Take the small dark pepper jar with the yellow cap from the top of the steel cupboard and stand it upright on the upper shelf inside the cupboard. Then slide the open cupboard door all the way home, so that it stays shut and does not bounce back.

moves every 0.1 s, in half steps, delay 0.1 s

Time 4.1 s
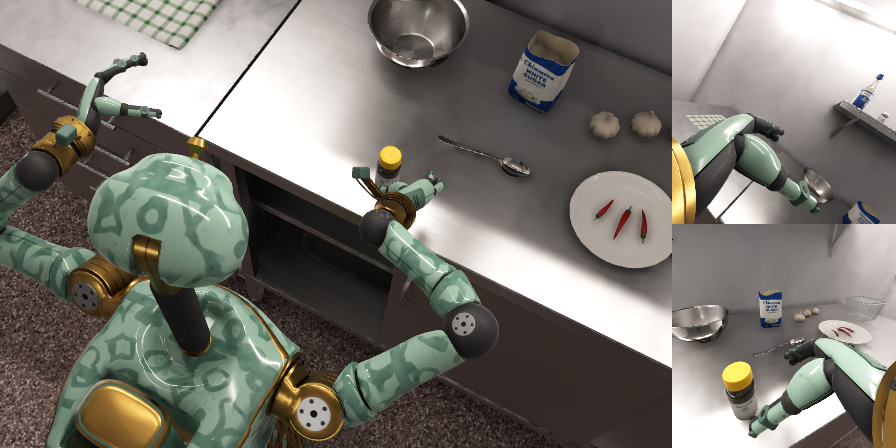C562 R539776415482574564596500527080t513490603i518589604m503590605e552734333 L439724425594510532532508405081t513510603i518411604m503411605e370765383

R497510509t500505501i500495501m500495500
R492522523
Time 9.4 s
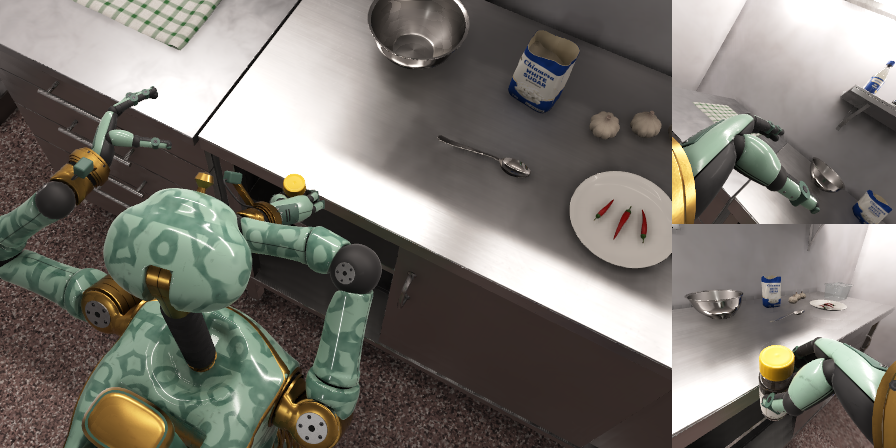C562 R492788414496574567600500506035t513515605i518563605m503563605e516741358 L439746425594510532532508405081t513510603i518411604m503411605e370785382

R501534498e496540501 L501534496e499538498
R501536498e496542501 L501536496e500540500
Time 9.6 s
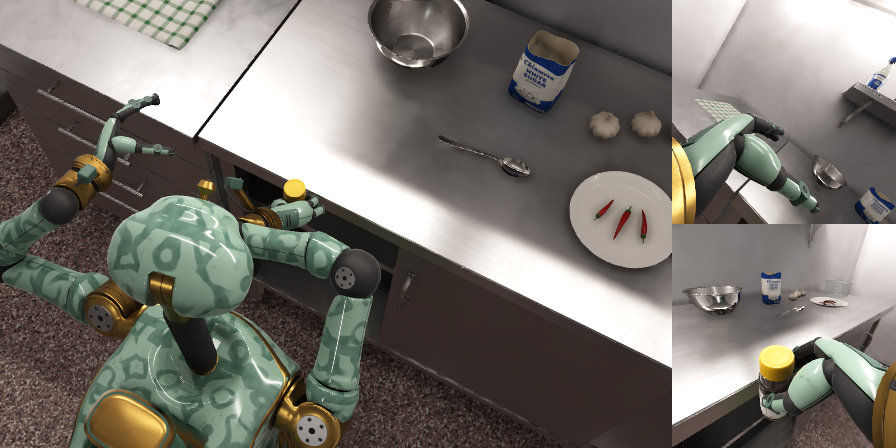C562 R492792414496574567600500506035t513515605i518563605m503563605e516745358 L439750425594510532532508405081t513510603i518411604m503411605e370789382

R501540496e497544503 L501540498e500544500
R501542496e497544503 L501542498e499544498
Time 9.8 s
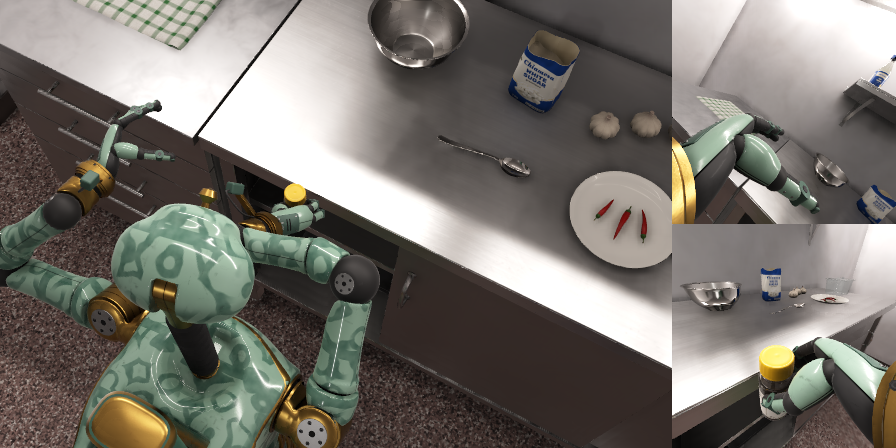C562 R492796414496574567600500506035t513515605i518563605m503563605e516750358 L439754425594510532532508405081t513510603i518411604m503411605e370793383

R501542498e497544503 L501542496e499546498
R501540498e497542503 L501540496e500544500
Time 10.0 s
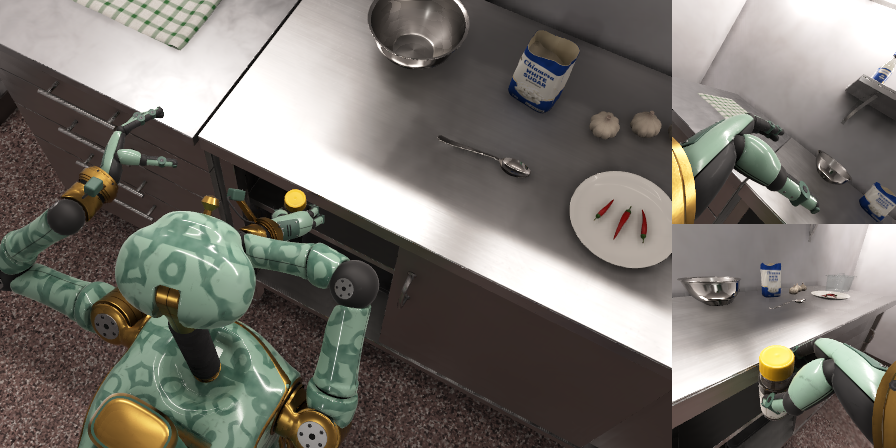C562 R492801414496574567600500506035t513515605i518563605m503563605e516755358 L439759425594510532532508405081t513510603i518411604m503411605e370798382

R501536496e496540501 L501538498e500540500
R501540496e497542503 L501540498e499542498
